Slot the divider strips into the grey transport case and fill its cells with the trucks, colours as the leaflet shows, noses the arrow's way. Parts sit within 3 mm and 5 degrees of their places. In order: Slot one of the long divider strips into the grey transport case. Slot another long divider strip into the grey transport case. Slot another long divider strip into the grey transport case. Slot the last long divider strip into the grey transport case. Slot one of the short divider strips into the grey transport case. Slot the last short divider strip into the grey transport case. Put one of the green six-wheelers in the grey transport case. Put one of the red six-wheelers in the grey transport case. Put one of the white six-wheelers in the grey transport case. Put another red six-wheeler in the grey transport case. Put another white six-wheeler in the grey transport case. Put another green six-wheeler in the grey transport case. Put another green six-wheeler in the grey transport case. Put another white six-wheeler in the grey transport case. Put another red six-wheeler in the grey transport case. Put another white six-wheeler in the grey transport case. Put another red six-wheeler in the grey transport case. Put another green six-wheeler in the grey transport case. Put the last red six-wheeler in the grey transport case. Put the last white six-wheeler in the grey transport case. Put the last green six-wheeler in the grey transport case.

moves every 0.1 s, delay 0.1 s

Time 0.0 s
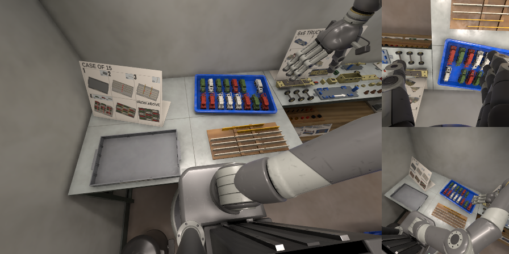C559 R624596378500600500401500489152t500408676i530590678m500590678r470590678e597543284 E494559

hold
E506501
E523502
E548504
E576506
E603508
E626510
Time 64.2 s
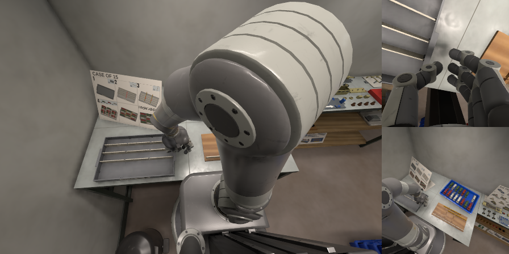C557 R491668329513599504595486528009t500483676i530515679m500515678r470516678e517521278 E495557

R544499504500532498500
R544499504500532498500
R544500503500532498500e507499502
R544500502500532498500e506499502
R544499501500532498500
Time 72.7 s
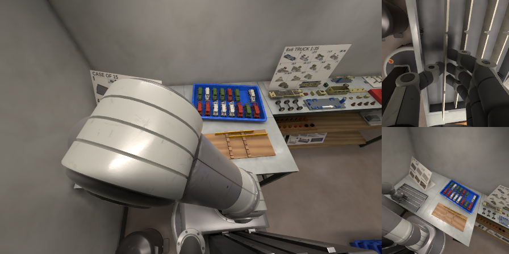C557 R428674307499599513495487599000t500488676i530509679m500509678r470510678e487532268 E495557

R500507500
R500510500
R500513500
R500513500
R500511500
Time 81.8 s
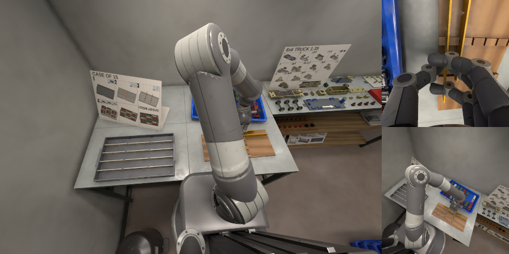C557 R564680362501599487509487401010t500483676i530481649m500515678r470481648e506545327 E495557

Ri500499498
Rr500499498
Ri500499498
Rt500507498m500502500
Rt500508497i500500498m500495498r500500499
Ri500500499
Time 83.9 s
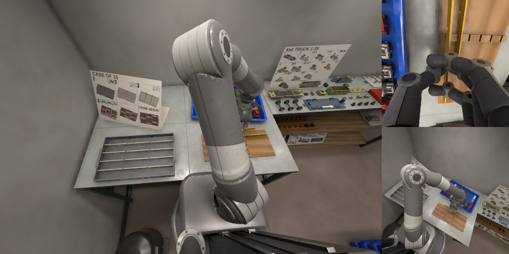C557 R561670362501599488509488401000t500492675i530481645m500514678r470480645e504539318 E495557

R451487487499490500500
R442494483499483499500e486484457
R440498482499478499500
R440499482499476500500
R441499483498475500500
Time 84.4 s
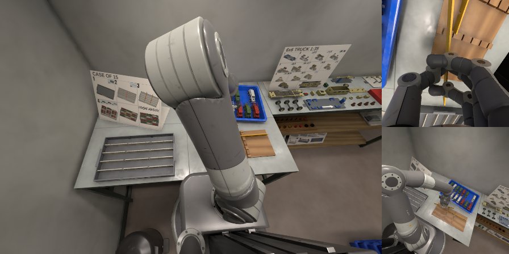C557 R531666353507599488541487410000t500492675i530481645m500514678r470480645e498531295 E495557

R440499482498475500500
R440500482499475500500
R441501482499475500500
R441501482499475500500
R440501482499475501500
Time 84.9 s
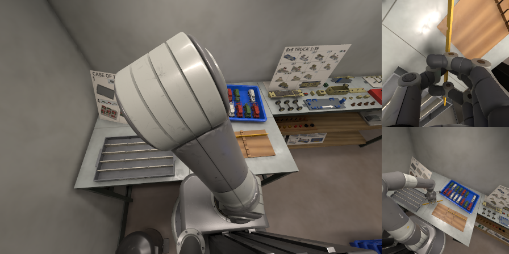C557 R498666343514599491579484440000t500492675i530481645m500514678r470480645e494529279 E495557

R440501482499475501500
R440502482499475500500
R440503482499475500500
R441503482499476500500
R442503483500476500500
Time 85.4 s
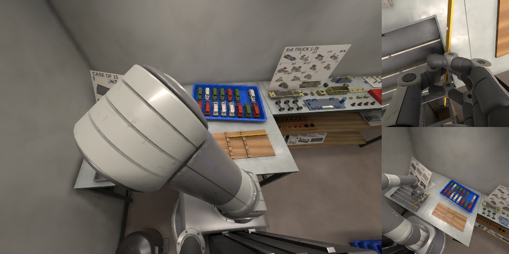C557 R464668333518598497597482484000t500492675i530481645m500514678r470480645e486533271 E495557

R446505484500480500500
R452507485500486500500
R466510490500492501500
R481511494
R493507498
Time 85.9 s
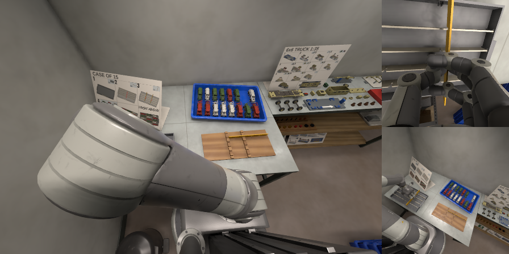C557 R442672327519598502598481507000t500492675i530481645m500514678r470480645e476539267 E495557

hold
hold
hold
R500500501
hold
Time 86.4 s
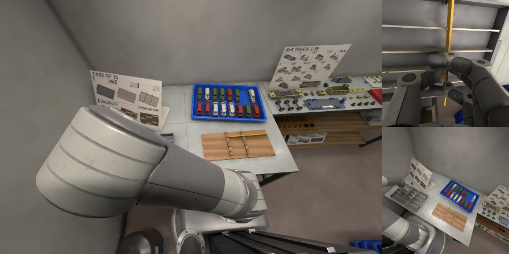C557 R442673327518598502598482507000t500492675i530481645m500514678r470480645e476540267 E495557

hold
R500500501
hold
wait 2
R500500499
R500502499499499501500
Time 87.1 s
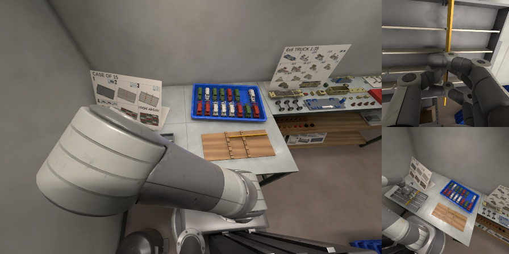C557 R442673327518598502598482507000t500492675i530481645m500514678r470480645e476540267 E495557

R500502498499499502500
R501502499
R501503499
R500505500
R500507500
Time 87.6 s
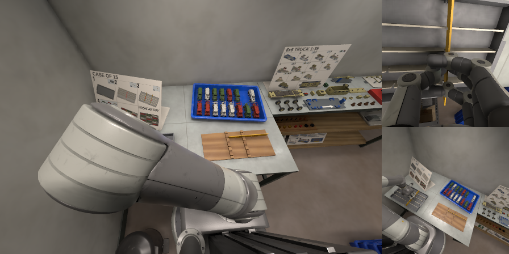C557 R442675326516599501598484508000t500492675i530481645m500514678r470480645e476540268 E495557

R501508500
R501511500
R500513500
R500512500
R500509500
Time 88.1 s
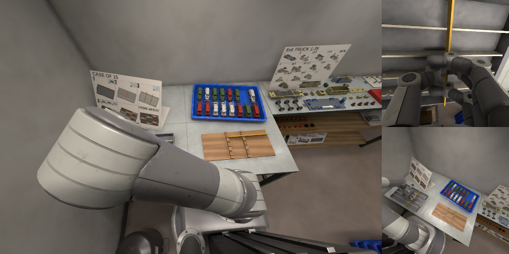C557 R442681326516599501598484508000t500492675i530481645m500514678r470480645e472543269 E495557

R501505500
hold
R500500500
hold
Rt500496500m500503500
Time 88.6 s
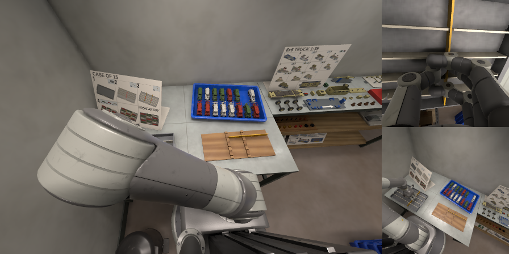C557 R442682326516599501598484508000t500492675i530481645m500514678r470480645e471544270 E495557

Rt500497499m500502500
Rm500502499
Rt500496500m500501500
Rt500496501
Rt500495502
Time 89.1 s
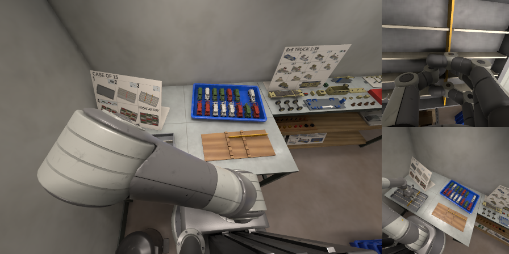C557 R442682326516599501598484508006t500488674i530481645m500517678r470480645e471544270 E495557

hold
Rt500497501
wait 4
R500500499
hold
hold
hold
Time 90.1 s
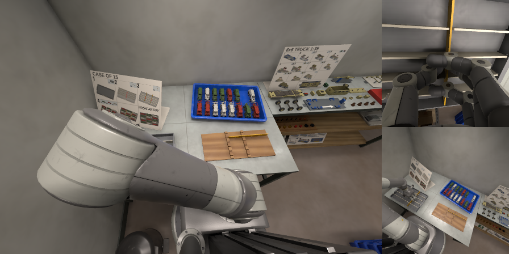C557 R442682326516599501598484508010t500484676i530481645m500517678r470480645e471544269 E495557

R501490500
R502480500
R511474502
R523474505500501500500
R539481509500505500500
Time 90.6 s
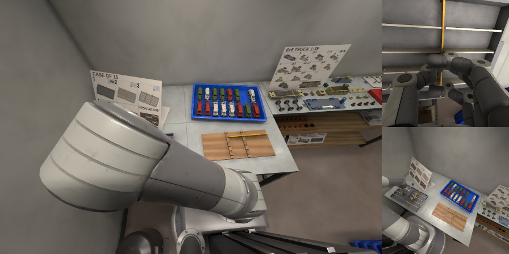C557 R447672327516599501599484507010t500484676i530481645m500517678r470480645e480537268 E495557

R552489511500510500500
R556494513500515500500
R558497513500519500500
R558498513500520500500
R558497512500520499500
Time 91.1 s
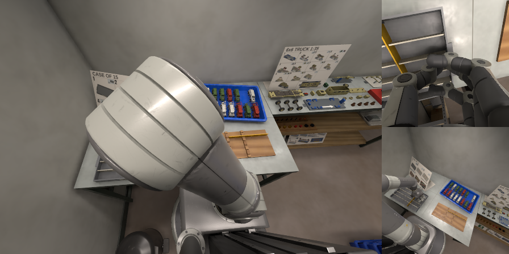C557 R477668334514599496597486478010t500484676i530481645m500517678r470480645e494528273 E495557

R557497512500520499500
R558498513500520499500
R558498513500520500500
R558499513501520500500
R558499513501520499500
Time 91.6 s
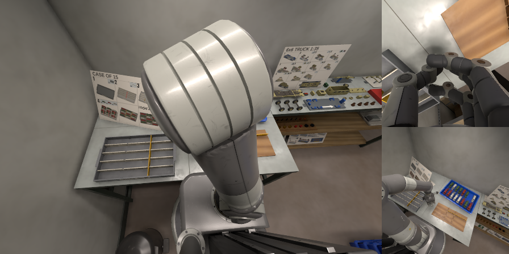C557 R509667340510599491581487443010t500484676i530481645m500517678r470480645e504525280 E495557

R558499514500520499500
R558499513500520499500
R557499513500520499500
R557500513501520499500
R555500513501519499500
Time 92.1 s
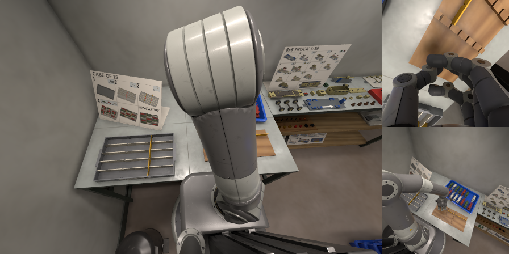C557 R541667347506599488553487416010t500484676i530481645m500517678r470480645e507527294 E495557

R555501512500519499500
R555501512500519499500
R556501512501519499500
R557501512501519499500
R554502511501516499500
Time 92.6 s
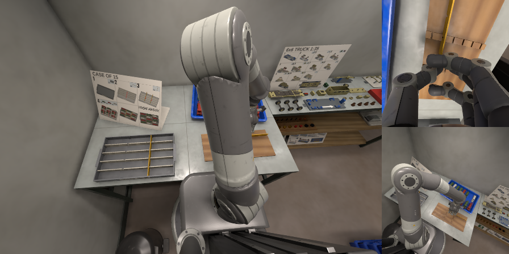C557 R572667354502599487519487403010t500484676i530481645m500517678r470480645e512535316 E495557

R548505510501511499500
R534508507501505500500
R520510504
R509507502500500499500
R502502501
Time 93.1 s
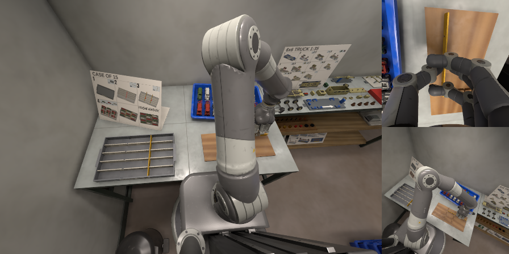C557 R589672357500599487509487401010t500484676i530481645m500517678r470480645e521542328 E495557

hold
hold
R495502499
R490504497
R487505497
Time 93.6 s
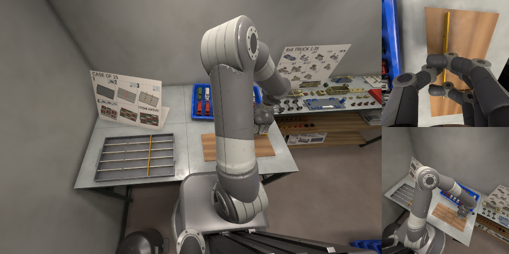C557 R587672357501599487509487401010t500484676i530481645m500517678r470480645e519542328 E495557

R488507497
R491512497
R495516499
R498516499
R499513499
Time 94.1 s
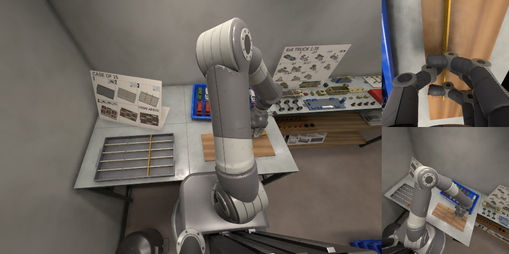C557 R583679356501599487509487401010t500484676i530481645m500517678r470480645e518544330 E495557

R500507500501501500500
hold
R500499500
hold
Rt500507498m500496499
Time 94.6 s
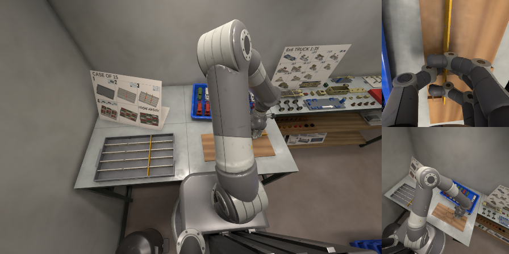C557 R583681356501599488508488401010t500484676i530481645m500517678r470480645e518545331 E495557

Rm500495498
Rt500507498m500495498
Rt500506498m500495498
Rt500507498m500495499
Rm500495498
Rt500507498m500495498
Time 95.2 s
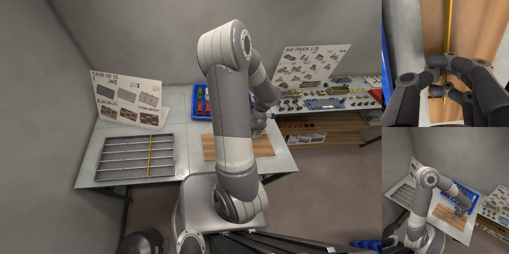C557 R583681356501599488508488401000t500490674i530481645m500513677r470480645e518545331 E495557

Rt500507497
Rt500508496
Rt500508496
hold
hold
R500490501
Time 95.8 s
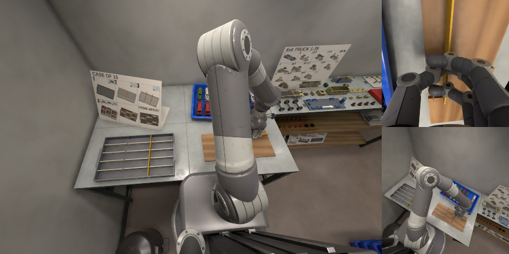C557 R583681356501599488508488401000t500492674i530481645m500514677r470480645e518545331 E495557

R499480502
R495473501
R488472500500499500500
R470479496499498500500
R453487492499495500500
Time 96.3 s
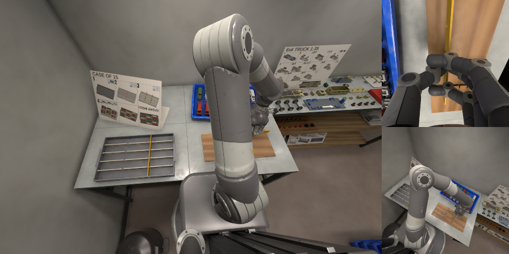C557 R578669356501599488509488401000t500492674i530481645m500514677r470480645e513537319 E495557

R445493490499491500500
R444498489499487500500
R444500489499484500500
R443499489499484500500e491489462
R442499489499484500500e494490464
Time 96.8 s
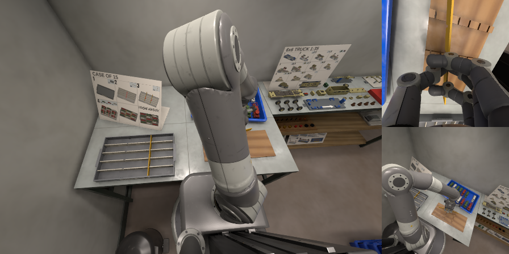C557 R548666350505599488531487406000t500492674i530481645m500514677r470480645e503530297 E495557

R442500489500483501500e493493468
R441500489499482501500e493495471
R440499489499482500500e494497474
R441500489499483500500
R441500489500483501500
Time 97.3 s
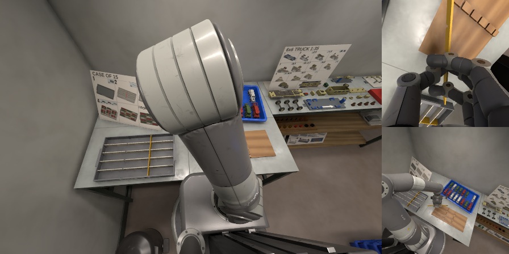C557 R515666344510599489560486421000t500492674i530481645m500514677r470480645e498528281 E495557

R441500489500483501500
R441500488499483501500
R441501489499483501500
R441501489499483501500
R441501489499483501500
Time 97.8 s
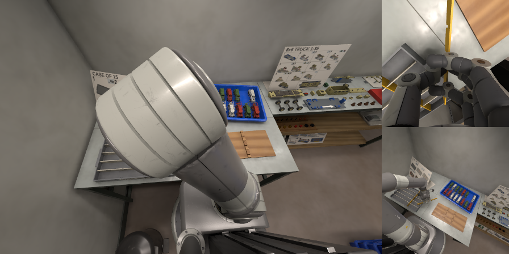C557 R482666338513599492582485445000t500492674i530481645m500514677r470480645e490531273 E495557

R441501489500482500500
R441501489500482500500
R441502489500483501500
R441502489499483501500
R441502489499483501500
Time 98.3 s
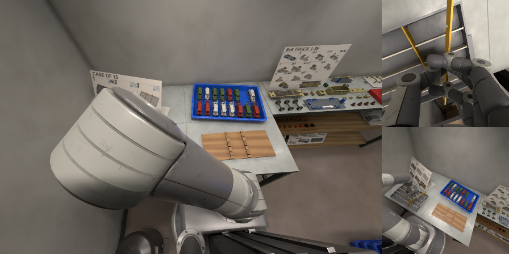C557 R449667331516599497596484476000t500492674i530481645m500514677r470480645e478538268 E495557

R441503489500483501500
R442503489500483501500
R445504490500487501500
R451506492500492501500
R465509494500496501500
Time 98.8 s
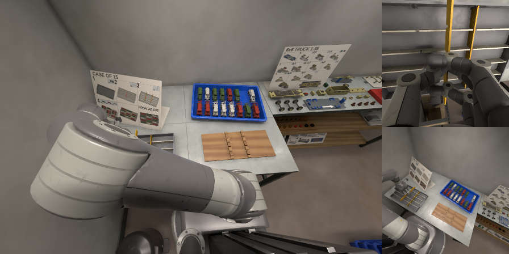C557 R417669325516599501599484505000t500492674i530481645m500514677r470480645e465550267 E495557

R480510497500498501500
R491507499
hold
hold
hold
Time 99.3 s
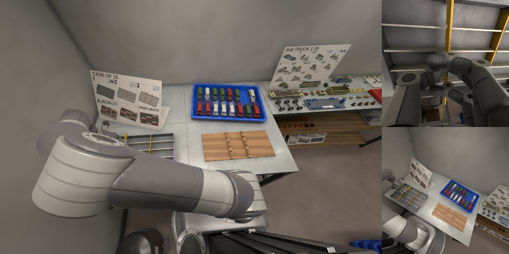C557 R409672324516599501598484508000t500492674i530481645m500514677r470480645e462553267 E495557

hold
hold
R500501500500501499500
R500503499500501497500
R500504498500500496500
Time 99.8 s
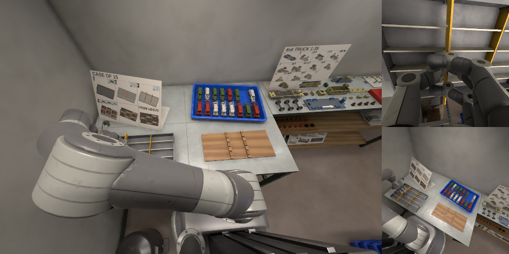C557 R409673324518598501598482507000t500492674i530481645m500514677r470480645e461554267 E495557

R500503498500500497500
R500503498
R501504500
R501507500
R500509500
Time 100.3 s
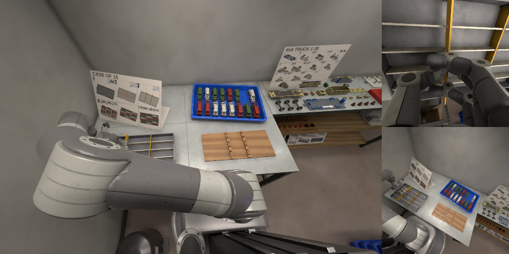C557 R409676323520598501598480507000t500492674i530481645m500514677r470480645e459557267 E495557

R500511500
R500513500
R501512500
R501510501
R500505501
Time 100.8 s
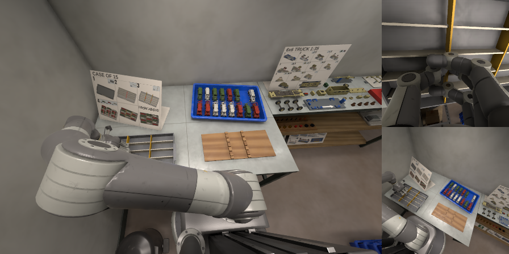C557 R409682323520598501598480507000t500493673i530481645m500514677r470480645e457560268 E495557

hold
R501500500
hold
Rt500493502m500503500
Rm500502500
Rt500492503m500502500
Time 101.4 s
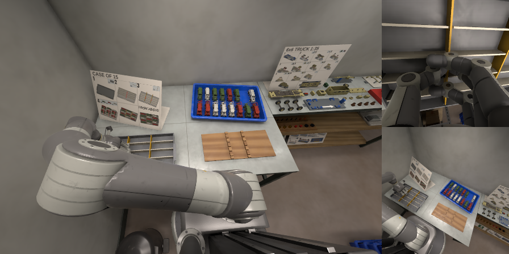C557 R409682323520598501598480507003t500489674i530481645m500516677r470480645e457560268 E495557

Rt500492502m500502500
Rm500501501
Rt500497500m500500501
Rm500499501
Rt500501500
hold
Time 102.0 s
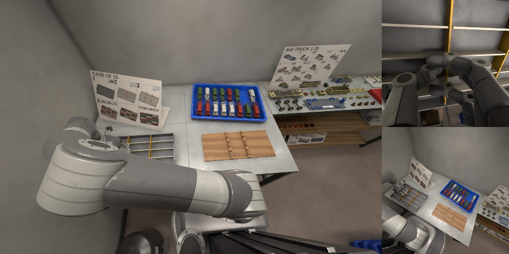C557 R409682323520598501598480507010t500483676i530481645m500516678r470480645e457560268 E495557

hold
R500490500t500490500i500537529m500509500r500537529
R502479501i500536529r500536529
R513473504i500538526r500538526
R526474508i500522511r500522511
R541482514
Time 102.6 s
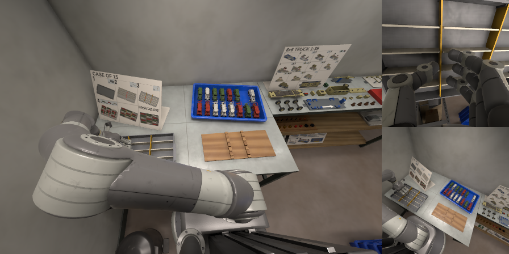C557 R415672325520598501598480507028t500474676i530520676m500525678r470520676e463552267 E495557

R553491517500501500500i500505502
R558496520500502501500
R559497521r500501500
R557497523500501501500e522482510
R556498525500501501500
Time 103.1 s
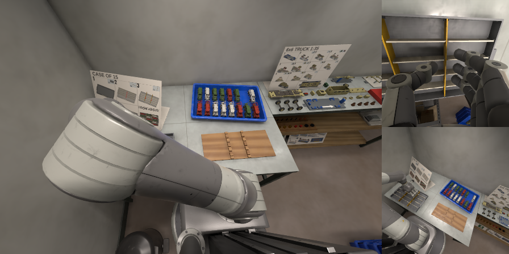C557 R446669336517598501598483505029t500473676i530525678m500525678r470525678e477539272 E495557

R555498527500501501500
R554498530500502501500
R552498533500502501500
R551498535500501501500
R549498538500501501500
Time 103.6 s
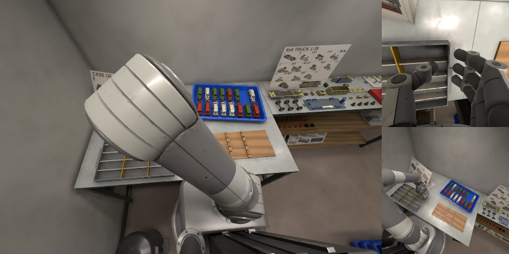C557 R475668353514599500599486502029t500473676i530525678m500525678r470525678e487534283 E495557

R547499540500502501500
R544499542501502502500
R542499544501501502500
R540499546501501501500
R537500548500501501500
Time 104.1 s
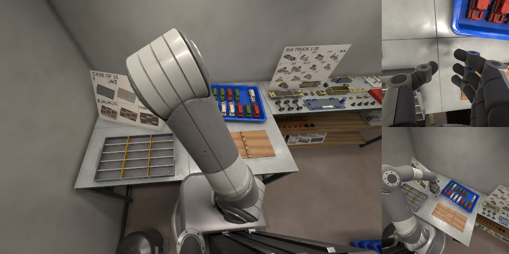C557 R499668377511599500599489500029t500473676i530525678m500525678r470525678e492536301 E495557

R535499550500501502500
R534499551501501502500
R533499552501502502500
R531500552501502502500
R532500553501501502500
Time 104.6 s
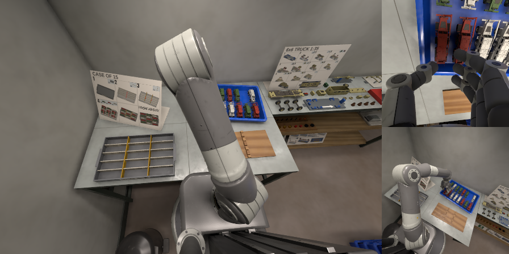C557 R518667406507600499600493497029t500473676i530525678m500525678r470525678e498547324 E495557

R532499553501501502500
R531499553501501502500
R530500552502501502500
R529502549
R526503543501501501500
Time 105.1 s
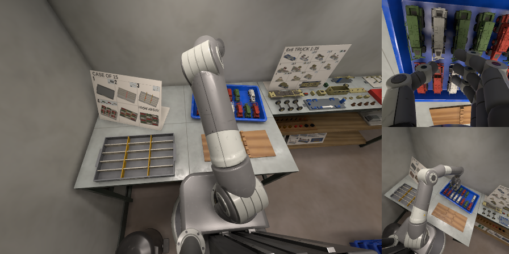C557 R535667435504600499600496495029t500473676i530525678m500525678r470525678e510564345 E495557

R517507530
R509509518
R503506508
hold
hold
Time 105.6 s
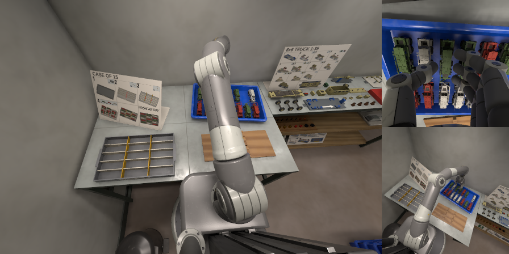C557 R541671444504600499600496495029t500473676i530525678m500525678r470525678e516574352 E495557

hold
hold
R501504499
R502508497
R501512498500501500500
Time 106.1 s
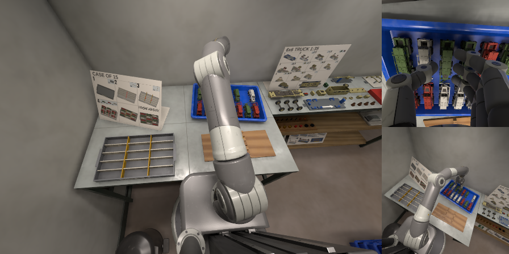C557 R541672443504600500600496495029t500473676i530525678m500525678r470525678e516573352 E495557

R500514499
R500513500
R500509500
hold
R500501499
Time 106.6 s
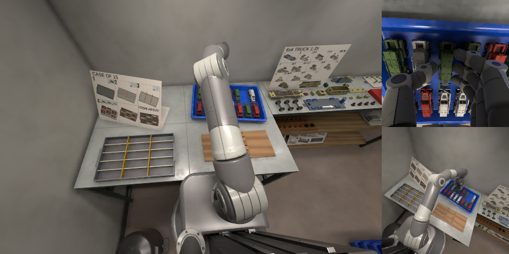C557 R541678443504600500600496494029t500473676i530525678m500525678r470525678e516576353 E495557

hold
hold
Rt500505500i500495500m500496500r500495500
R500500500
Rt500505500i500494500m500496500r500495500
